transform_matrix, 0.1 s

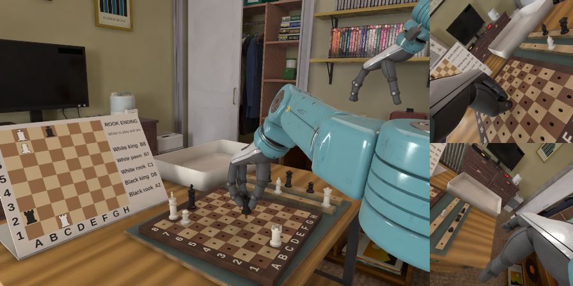R 494 -3 275, 0 0 -100, 100 -5 0, 96, tips 15 -12 123, 21 106 124, 4 106 125. L 506 407 79, 1 0 -100, -99 -11 -1, 7, tips 15 -36 124, 21 -58 125, 3 -57 125. Base. Camera 76 791 325, 80 -56 -22, -57 -82 2
right matrix: 0.046 0.999 -0.001 0.494 0.999 -0.046 0.002 -0.003 0.002 -0.001 -1.000 0.275; gripper: 0.096; thumb: 0.015 -0.012 0.123; index: 0.021 0.106 0.124; middle: 0.004 0.106 0.125
left matrix: 0.111 -0.994 0.009 0.506 -0.994 -0.111 0.000 0.407 0.001 -0.009 -1.000 0.079; gripper: 0.007; thumb: 0.015 -0.036 0.124; index: 0.021 -0.058 0.125; middle: 0.003 -0.057 0.125
base: 0.000 0.000 0.000

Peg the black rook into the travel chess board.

right matrix: 0.046 0.999 0.000 0.493 0.999 -0.046 0.001 -0.003 0.001 0.000 -1.000 0.275
left matrix: 0.122 -0.992 0.003 0.466 -0.992 -0.122 0.003 0.444 -0.002 -0.004 -1.000 0.079; gripper: 0.000; thumb: 0.016 -0.044 0.122; index: 0.021 -0.052 0.123; middle: 0.004 -0.053 0.123
